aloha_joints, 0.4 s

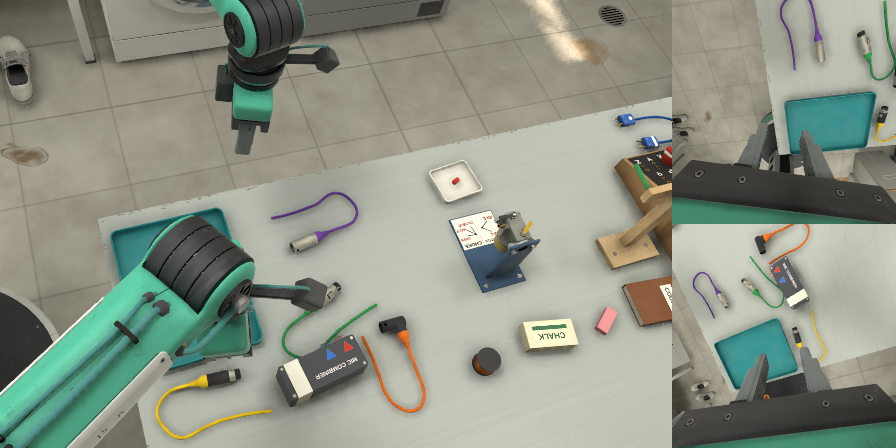R joints 102 7 -90 75 99 -81 44, 641 102 256, 11 20 -97, 42 -89 -14, 40. L joints 124 62 -122 104 109 -86 57, 543 379 213, -7 -5 -100, 35 -94 2, 40. Torso joints 625. Camera 724 -162 988, -2 50 -86, 94 30 15
[2.168, 1.076, -2.135, 1.813, 1.904, -1.503, 1.001, 0.37, 1.777, 0.121, -1.565, 1.311, 1.731, -1.419, 0.769, 0.37, 0.625]

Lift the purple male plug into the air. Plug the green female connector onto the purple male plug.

[1.979, 0.911, -2.161, 1.550, 1.963, -1.357, 1.114, 0.37, 1.639, 0.024, -1.586, 1.202, 1.603, -1.170, 0.447, 0.37, 0.625]
